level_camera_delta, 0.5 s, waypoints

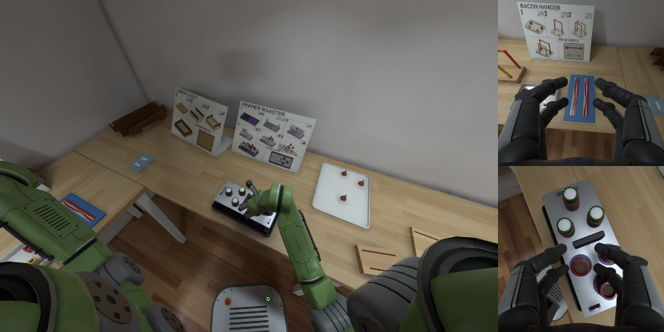R 4 627 323, -33 87 37, 74 0 67, 41, tips 19 -28 147, 18 28 146, -18 28 146, -18 -28 146. L -699 425 269, -76 58 31, 38 0 93, 40, tips 18 28 147, 18 -28 147, -18 -28 147, -18 28 147. Base. Camera 738, 0 76 65, 100 0 0

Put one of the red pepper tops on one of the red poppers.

R568475532493523495501t500500500i500500500m500500500r500500500 L501500500500500500501t500501500i500500499m500500499r500500499 B500500500
